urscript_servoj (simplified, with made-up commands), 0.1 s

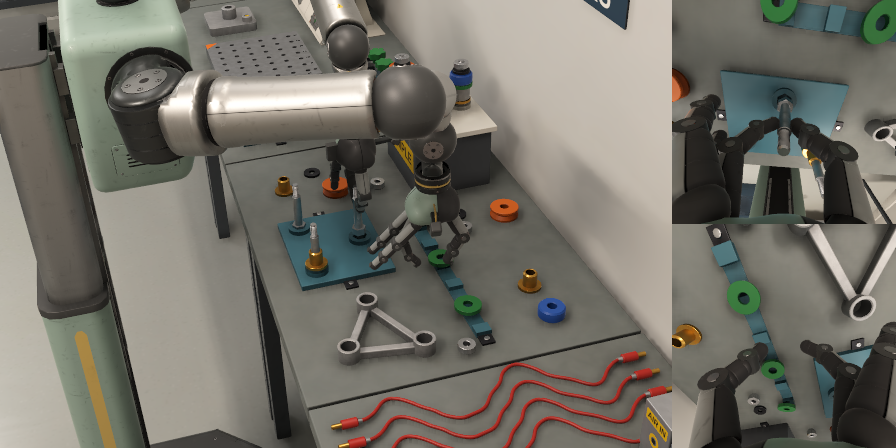R joints 100 32 -119 105 -65 2 -7, 497 -169 88, -1 0 -100, -98 20 1, 37, tips 0 -28 145, 23 102 129, 0 27 147, -23 102 130. L joints 102 13 -116 113 -64 2 -81, 421 33 101, 0 0 -100, 3 -100 0, 10, tips 0 16 145, 23 -77 145, 0 -12 146, -23 -77 145. Torso joints 803. Base. Camera 45 -1434 1067, 18 81 -56, 96 -26 -6
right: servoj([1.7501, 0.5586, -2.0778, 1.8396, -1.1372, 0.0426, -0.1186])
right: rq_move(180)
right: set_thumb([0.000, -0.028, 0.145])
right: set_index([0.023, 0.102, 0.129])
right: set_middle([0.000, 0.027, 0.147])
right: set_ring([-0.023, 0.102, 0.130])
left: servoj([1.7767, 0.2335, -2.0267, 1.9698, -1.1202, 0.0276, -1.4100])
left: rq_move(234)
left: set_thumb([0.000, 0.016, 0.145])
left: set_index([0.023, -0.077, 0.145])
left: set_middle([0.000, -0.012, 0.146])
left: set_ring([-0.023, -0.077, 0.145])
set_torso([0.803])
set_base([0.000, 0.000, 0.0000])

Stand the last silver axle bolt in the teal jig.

right: servoj([1.7303, 0.5473, -2.0671, 1.6909, -1.1423, 0.0785, -0.0928])
right: rq_move(179)
right: set_middle([0.000, 0.028, 0.147])
left: servoj([1.7777, 0.2340, -2.0258, 1.9709, -1.1208, 0.0284, -1.4093])
left: rq_move(255)
left: set_thumb([0.000, 0.005, 0.140])
left: set_middle([0.000, 0.005, 0.139])
set_base([0.000, 0.000, -0.0003])
